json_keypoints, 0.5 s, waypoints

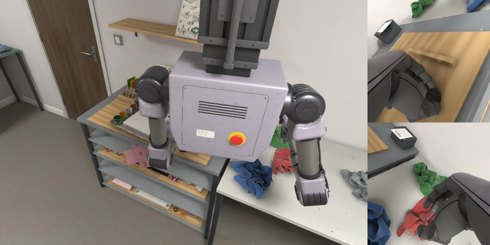R 380 -327 253, -9 0 -100, 100 -1 -9, 31, tips 15 24 124, 22 69 125, 5 70 125, -11 40 66, -27 38 59. L 418 193 23, 0 0 -100, -71 70 0, 23, tips 15 -24 124, 22 -62 125, 5 -61 125, -11 -40 61, -27 -38 55. Base. Camera -584 -1 1019, 77 16 -61, 22 -98 2
{"right": {"points": [389.7, -327.5, 372.2, 354.0, -327.0, 254.8, 405.0, -327.3, 250.5], "thumb": [15.0, 23.5, 124.4], "index": [22.5, 69.4, 125.0], "middle": [5.0, 70.1, 125.2], "ring": [-11.3, 40.2, 65.9], "little": [-27.1, 37.7, 59.5]}, "left": {"points": [418.0, 192.7, 143.1, 402.7, 208.0, 23.1, 433.4, 178.0, 23.1], "thumb": [15.2, -23.6, 124.4], "index": [21.8, -62.0, 125.2], "middle": [5.0, -61.1, 125.3], "ring": [-11.4, -40.1, 61.2], "little": [-27.1, -37.6, 55.5]}, "base": [0.0, 0.0, 0.000]}

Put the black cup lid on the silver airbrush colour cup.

{"right": {"points": [389.7, -327.9, 372.4, 353.8, -327.3, 255.0, 405.1, -327.7, 250.6], "thumb": [14.7, 23.4, 124.9], "index": [22.4, 70.3, 125.2], "middle": [5.0, 70.5, 125.4], "ring": [-11.4, 40.2, 66.0], "little": [-27.6, 37.6, 58.8]}, "left": {"points": [417.1, 192.6, 156.0, 407.2, 202.2, 36.0, 427.2, 182.6, 36.0], "thumb": [16.1, -37.2, 121.5], "index": [21.8, -57.2, 123.2], "middle": [5.0, -55.7, 123.3], "ring": [-11.4, -41.1, 56.5], "little": [-27.1, -38.6, 52.4]}, "base": [-0.1, -0.1, 0.000]}
